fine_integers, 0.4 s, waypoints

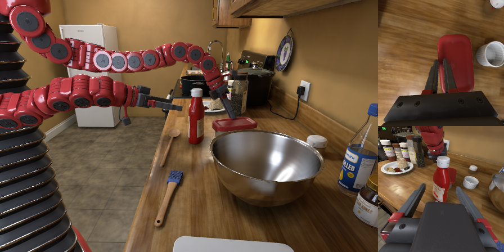R 487 474 159, 28 91 -29, 96 -29 0, 80. L 567 721 80, 35 30 -88, 85 -49 17, 11. Camera 1067 -11 374, -67 65 -37, 70 72 0
48680,47392,15878,-16688,-12419,-12335,7990,56740,72109,7970,-25422,-15451,-7288,1137

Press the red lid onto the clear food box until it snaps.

48671,47391,15876,-16684,-12420,-12332,7990,56703,72198,7870,-25538,-15578,-7086,34
